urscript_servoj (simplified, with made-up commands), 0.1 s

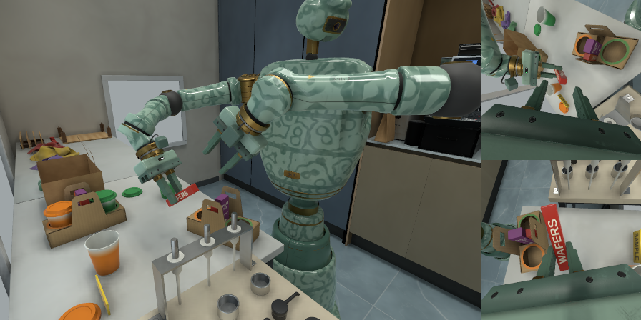R joints 85 44 -88 82 137 -78 137, 528 -159 157, -8 58 -81, 100 9 -3, 21. L joints 102 26 -94 97 121 -55 85, 496 -45 276, 7 -67 -74, -8 74 -67, 50. Torso joints 338. Base. Camera 904 313 456, -77 -55 -32, -58 81 1
right: servoj([1.4810, 0.7609, -1.5390, 1.4318, 2.3995, -1.3623, 2.3863])
right: rq_move(206)
left: servoj([1.7734, 0.4587, -1.6391, 1.6844, 2.1159, -0.9602, 1.4895])
left: rq_move(140)
set_torso([0.338])
set_base([0.000, 0.000, 0.0000])

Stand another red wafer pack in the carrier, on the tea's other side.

right: servoj([1.4252, 0.7796, -1.4610, 1.5027, 2.4850, -1.2946, 2.3190])
right: rq_move(209)
left: servoj([1.7717, 0.4582, -1.6392, 1.6833, 2.1147, -0.9597, 1.4885])
set_base([0.000, 0.000, -0.0003])
